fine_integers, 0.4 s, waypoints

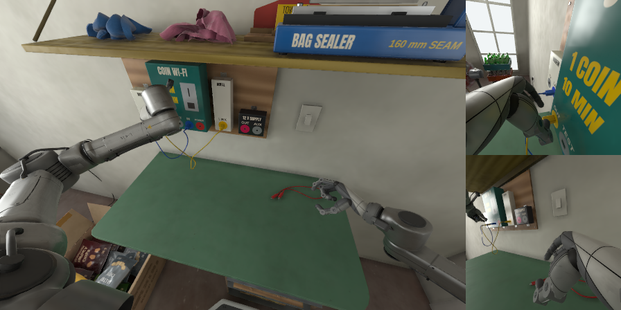R 528 -190 160, 6 78 -63, 91 21 35, 28, tips 15 21 123, 16 82 125, 7 47 80, -11 43 71. L 679 447 308, 61 1 -79, 4 -100 2, 15, tips 16 -29 122, 18 -73 123, 7 -46 75, -11 -44 66. Base. Head 13 42. Camera 137 18 671, 72 17 -67, 22 -97 0
52833,-19019,15961,-14007,-20746,-10435,2774,1471,2066,12287,1648,8200,12452,688,4721,8036,-1061,4345,7112,67902,44737,30823,29613,745,10170,1503,1608,-2853,12187,1805,-7329,12312,709,-4623,7526,-1062,-4382,6649,0,0,0,2269,7337

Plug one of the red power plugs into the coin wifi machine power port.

57030,-14971,9961,-10224,-23864,-8394,1675,1537,2741,12237,1768,7300,12395,686,4721,8045,-1064,4387,7144,62805,44586,31823,28165,-2257,11781,1486,1652,-2915,12182,1763,-7316,12308,709,-4717,7992,-1061,-4347,7110,4,-57,-2,2112,7337
